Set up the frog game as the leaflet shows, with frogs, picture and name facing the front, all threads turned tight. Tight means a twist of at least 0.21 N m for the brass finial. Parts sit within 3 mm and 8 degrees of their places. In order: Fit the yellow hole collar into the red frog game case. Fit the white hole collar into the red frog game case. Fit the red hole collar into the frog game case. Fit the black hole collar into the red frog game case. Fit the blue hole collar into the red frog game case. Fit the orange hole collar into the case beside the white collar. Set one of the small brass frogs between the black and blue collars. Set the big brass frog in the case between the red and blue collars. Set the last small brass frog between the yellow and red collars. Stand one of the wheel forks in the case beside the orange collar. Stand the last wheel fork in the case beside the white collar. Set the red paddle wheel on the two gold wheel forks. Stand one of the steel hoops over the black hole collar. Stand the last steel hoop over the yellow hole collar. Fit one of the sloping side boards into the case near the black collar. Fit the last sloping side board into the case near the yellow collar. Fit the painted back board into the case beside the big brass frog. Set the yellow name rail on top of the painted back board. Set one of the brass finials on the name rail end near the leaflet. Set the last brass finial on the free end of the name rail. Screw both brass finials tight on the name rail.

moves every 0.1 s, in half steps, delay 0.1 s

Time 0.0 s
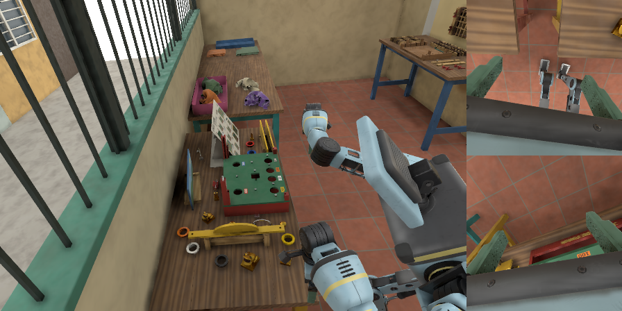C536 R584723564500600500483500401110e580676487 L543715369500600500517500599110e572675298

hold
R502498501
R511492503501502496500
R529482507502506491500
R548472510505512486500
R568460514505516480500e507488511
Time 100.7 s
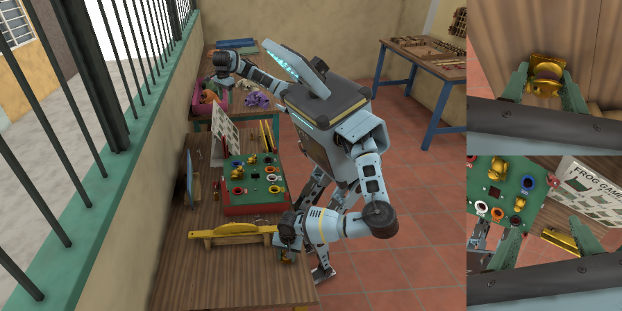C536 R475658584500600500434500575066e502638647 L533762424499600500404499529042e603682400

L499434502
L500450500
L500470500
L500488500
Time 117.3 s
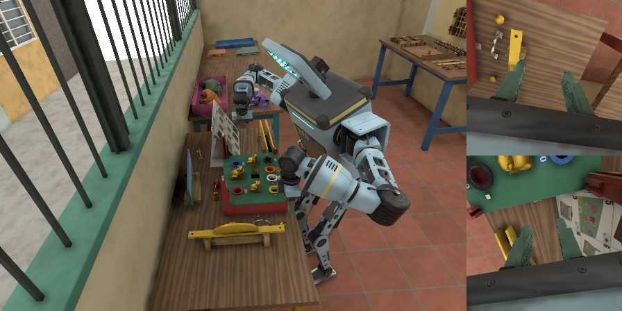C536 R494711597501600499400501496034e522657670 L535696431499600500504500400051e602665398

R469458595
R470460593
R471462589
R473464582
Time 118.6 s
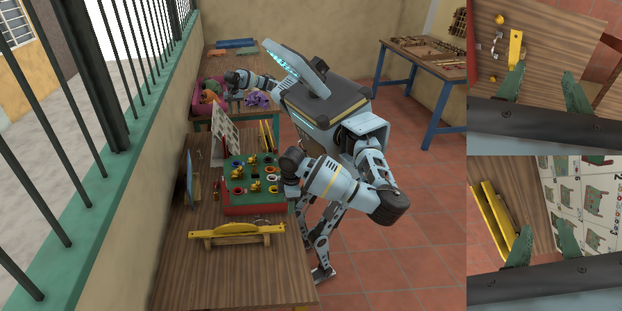C536 R484697628501600500400501496034e535674676 L535696431499600500504500400051e602665398

B499490500
B498486500
B498482500
B498479501
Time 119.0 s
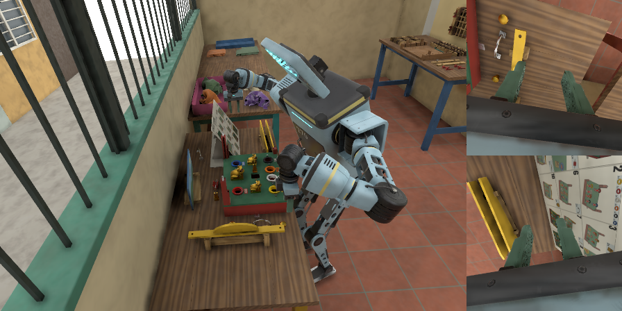C536 R483697632501600500400501496034e534674682 L534696435499600500504500400051e600665404

B498476501
B497473500
B496470500
B496467501
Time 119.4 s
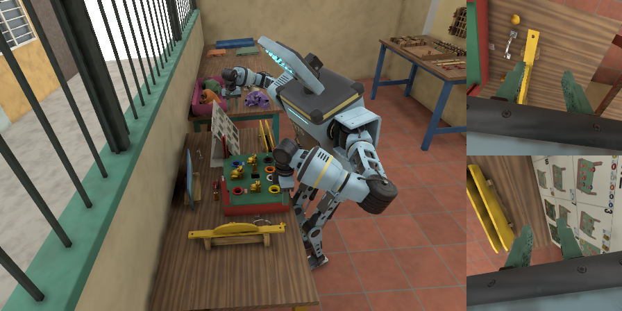C536 R480697643501600500400501496034e531674693 L531696446499600500504500400051e597665415

B496465501
B496464501
R500500500 B496463501
B496462501
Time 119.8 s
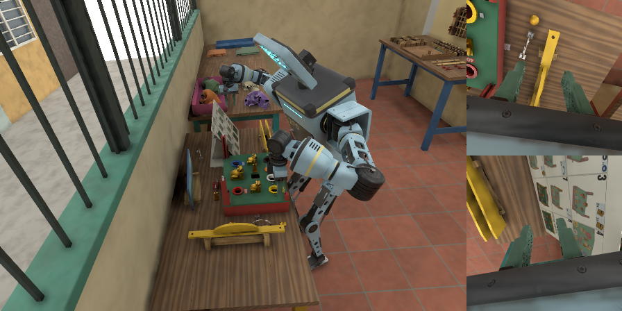C536 R476697656501600500400501495034e527674704 L528696459499600500505500400051e595665426

B496462500
B496463500
B496463501
B496464501
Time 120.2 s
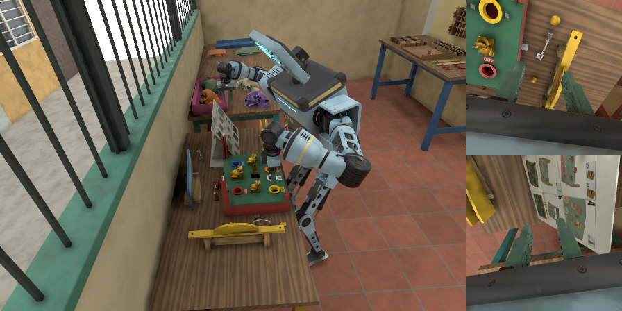C536 R471697672501600500400501495034e522674720 L523696475499600500505500400051e590665442

B497465501
B497467501
B497470501
B497473500
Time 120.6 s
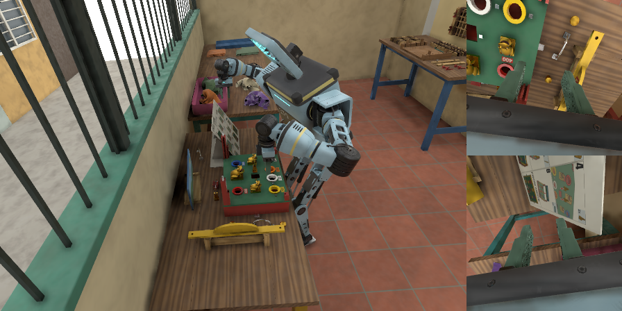C536 R467697686501600500400501495034e518674735 L519696490499600500505500400051e586665457

B497475500
B497478500
B498482501
B499486501
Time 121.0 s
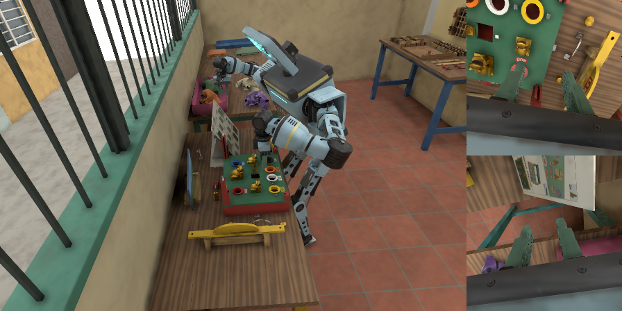C536 R464697697501600500400501495034e515674745 L516696500499600500505500400051e583665468

B499490500
B499494500
hold
hold
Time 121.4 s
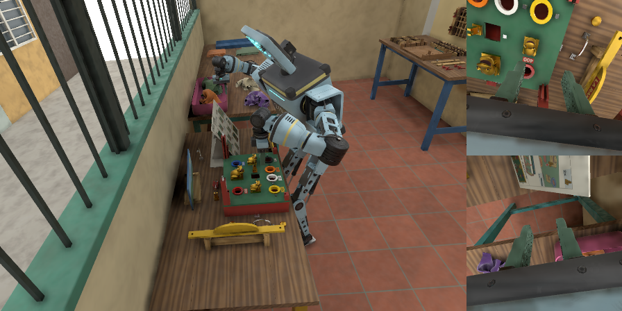C536 R462697701501600500400501495034e513674750 L515696505499600500505500400051e582665473

hold
hold
hold
L495500503500500500483
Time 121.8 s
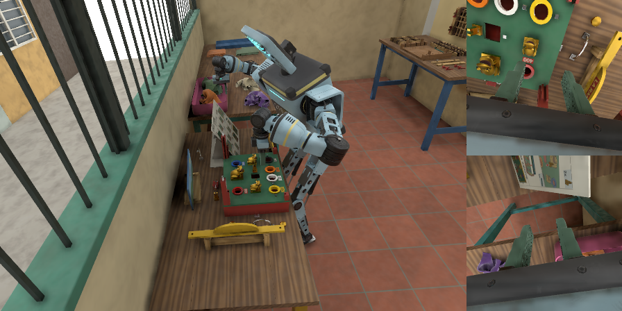C536 R462697701501600500400501495034e513674750 L515696504499600500505500400051e582665473

L473500506
L445500514500498500500
L420500521e424488514
L404502527500496500500e407478523
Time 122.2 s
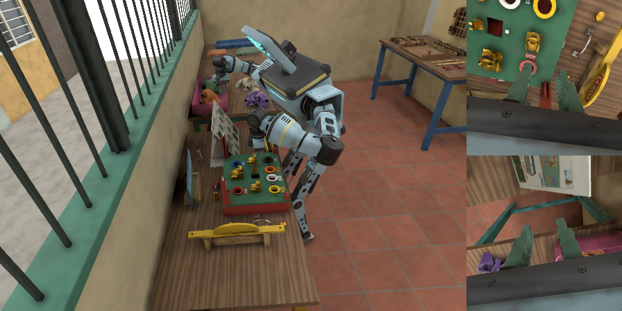C536 R462697701501600500400501495034e513674750 L507696507499600500506500400034e571664475

L397500527e407472530
L397500527500496500500e407478536
L396498526e409484543
L395504528499498502500
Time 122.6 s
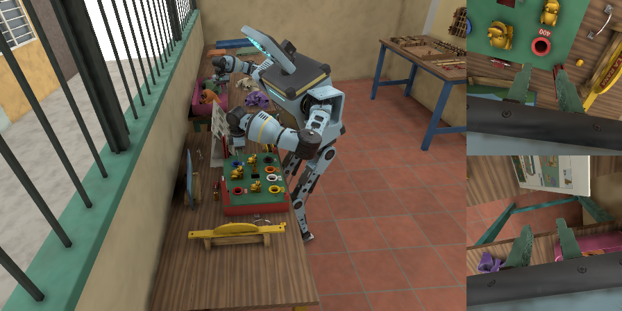C536 R462697701501600500400501495034e513674750 L485696513500600500509500400034e551660482

L395500528499496502500
L397506527
L409528524499498502500
L423554520499498502500
